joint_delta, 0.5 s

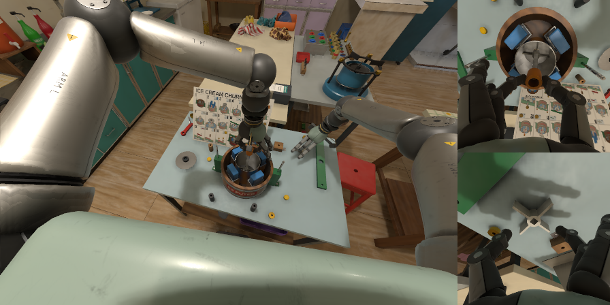R joints 83 30 -119 45 -51 25 -26, 688 -333 62, 10 18 -98, -79 61 3, 75, tips 0 -48 145, 23 103 129, 0 46 147, -23 99 132. L joints 109 8 -110 100 -67 16 84, 480 -23 247, -1 -5 -100, 13 99 -5, 20, tips 0 20 144, 23 -79 145, 0 -18 146, -23 -77 145. Torso joints 761. Base. Camera 127 8 735, 55 8 -83, 14 -99 0

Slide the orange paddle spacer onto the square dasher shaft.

R500500500500500500500501t500500500i500500500m500500500r500503497 L462488463488536461496485t500478491i500500500m500534482r500500500 B500500500
